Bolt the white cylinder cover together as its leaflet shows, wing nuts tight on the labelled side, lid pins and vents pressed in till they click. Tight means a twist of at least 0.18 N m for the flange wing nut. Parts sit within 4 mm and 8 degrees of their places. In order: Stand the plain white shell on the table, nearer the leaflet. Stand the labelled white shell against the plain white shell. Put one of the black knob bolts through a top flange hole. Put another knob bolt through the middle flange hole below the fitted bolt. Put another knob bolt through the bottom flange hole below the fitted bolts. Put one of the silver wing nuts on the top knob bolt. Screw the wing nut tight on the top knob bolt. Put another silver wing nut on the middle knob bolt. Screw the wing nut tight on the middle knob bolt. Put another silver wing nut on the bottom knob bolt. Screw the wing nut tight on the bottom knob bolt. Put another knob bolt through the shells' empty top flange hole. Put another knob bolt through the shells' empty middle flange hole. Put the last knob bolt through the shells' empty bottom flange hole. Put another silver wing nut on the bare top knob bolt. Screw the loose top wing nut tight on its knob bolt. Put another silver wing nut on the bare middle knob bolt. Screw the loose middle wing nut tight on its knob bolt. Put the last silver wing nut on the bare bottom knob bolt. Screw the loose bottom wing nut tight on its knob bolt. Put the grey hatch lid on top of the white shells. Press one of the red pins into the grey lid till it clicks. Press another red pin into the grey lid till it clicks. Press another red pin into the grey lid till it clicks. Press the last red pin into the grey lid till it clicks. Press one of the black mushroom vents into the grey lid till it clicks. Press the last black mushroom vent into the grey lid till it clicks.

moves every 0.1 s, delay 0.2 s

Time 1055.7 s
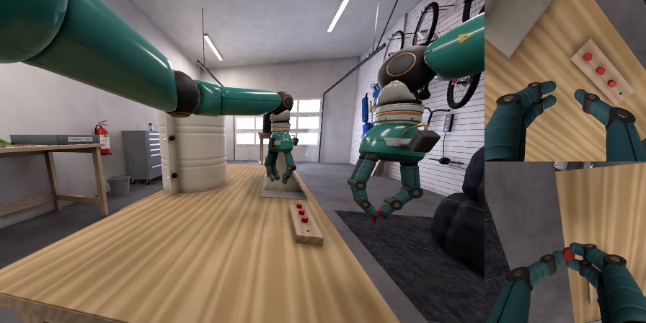C509 R563533314489599494403491524003t500491644i512513646m488508645e607461254 L533538377500600500552500415025t500522645i512479647m488479647e467480341 E534509

R533476456502500495500e524477452 L524524498
R529479460502499495500 L512520502
R524482467502499495500 L504514504
R517487476501500495500 L500508503500500500500
R511492485500501496500t500524486i500475487m500485493
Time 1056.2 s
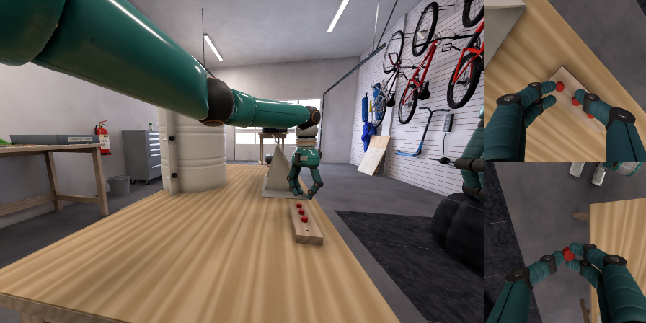C509 R581520290494600499403495523003t500491644i512513646m488508645e623450228 L549549373500600500552500415025t500522645i512479647m488479647e485485335 E534509

R505496494500500498500t500521488i500477489m500487494
R502499498t500518491i500480491m500490496 L500500501
hold
hold
hold
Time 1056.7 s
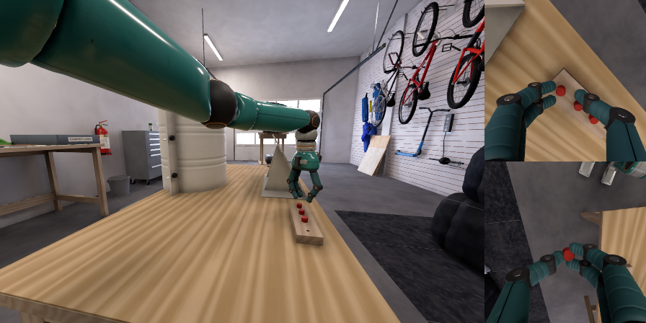C509 R586516282500600500403500522003t500491644i512514646m488508645e625448219 L549551374500600499552500415025t500522645i512479647m488479647e486486335 E534509

hold
L497503499t500498500i500501500m500502500
L494507499t500493498i500505499m500506499
L492512498t500497499i500502499m500503499
L493514498t500501500i500501500m500499500
